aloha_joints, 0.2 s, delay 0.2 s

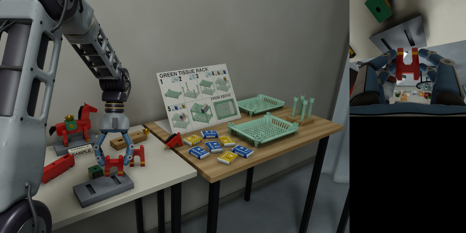R joints -3 25 111 -4 65 66, 727 5 105, -36 -7 -93, 46 -88 -11, 46, tips 18 -31 147, 18 31 147, -18 33 147, -18 -33 147. Torso joints 311. Camera 62 -359 554, 90 23 -38, 24 -97 0
[-0.046, 0.432, 1.936, -0.062, 1.142, 1.149, 0.36, 0.018, -0.031, 0.147, 0.018, 0.031, 0.147, -0.018, 0.033, 0.147, -0.018, -0.033, 0.147, 0.311]

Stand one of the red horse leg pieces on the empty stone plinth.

[0.062, 0.437, 1.956, 0.208, 1.199, 1.529, 0.36, 0.018, -0.031, 0.147, 0.018, 0.031, 0.147, -0.018, 0.010, 0.141, -0.018, -0.009, 0.141, 0.311]
